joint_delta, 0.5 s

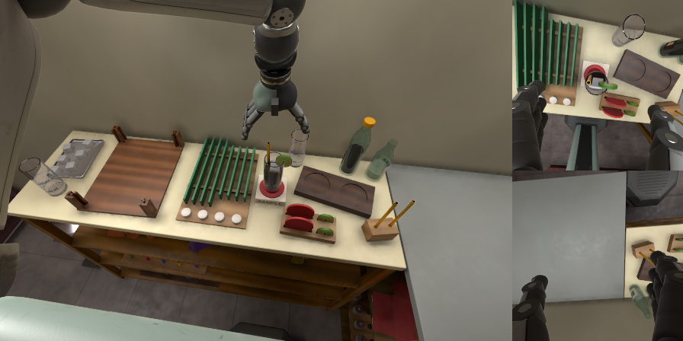R joints -6 133 -7 109 -61 35 28, 415 -514 353, 0 0 -100, 0 100 0, 126, tips 0 -75 145, 23 74 147, 0 74 147, -23 74 147. L joints 118 11 -115 88 -67 21 -99, 589 26 303, 13 -4 -99, 7 -100 5, 126, tips 0 76 145, 23 -74 147, 0 -74 147, -23 -74 147. Torso joints 862. Base. Head 8 52. Camera 130 7 722, 61 9 -79, 14 -99 0

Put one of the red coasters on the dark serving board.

R501500499500500499499500 L491680471501525339412500 B500500500 E501500
